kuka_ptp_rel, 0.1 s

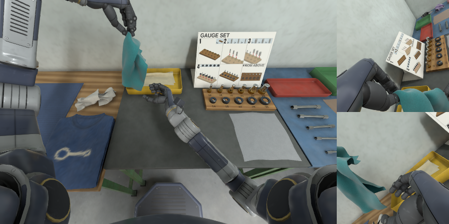R joints 36 16 -78 107 -20 -29 121, 499 85 179, 37 92 -8, 93 -38 0, 46, tips 15 17 124, 21 77 125, 4 78 125, -13 79 121, -27 80 109. L joints 35 89 -41 72 95 -86 -22, 568 124 385, 15 -26 -95, -48 83 -30, 0, tips 12 -35 125, 17 -48 125, 5 -49 126, -12 -47 122, -28 -49 110. Torso joints 571. Base. Head 0 54. Camera 107 0 582, 58 0 -81, 0 -100 0

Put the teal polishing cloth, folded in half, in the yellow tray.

R: PTP_REL {A1 -3.98, A2 1.14, A3 2.78, A4 -1.22, A5 -1.33, A6 -0.65, A7 2.04}
R: GRIP(46.7)
